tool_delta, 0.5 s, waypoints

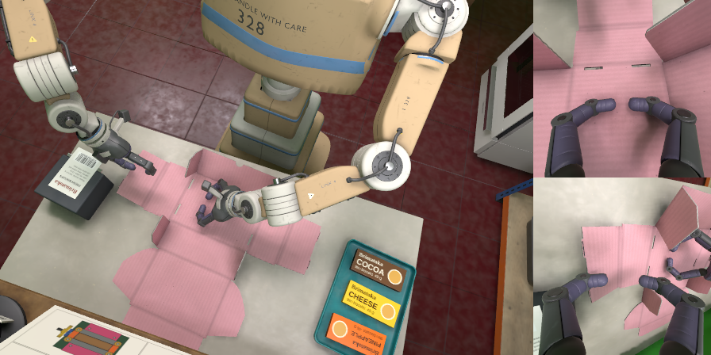R -259 786 313, 36 92 -15, 85 -39 -35, 41, tips 0 -27 130, 0 30 131. L -112 853 256, -60 76 25, 39 0 92, 16, tips 0 16 126, 0 -16 127. Base. Camera 854, 6 93 36, 100 -6 0

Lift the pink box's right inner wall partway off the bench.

R500450530526500500503t500497500i500500500 L491502506500499500506t500503503i500498503 B500500500
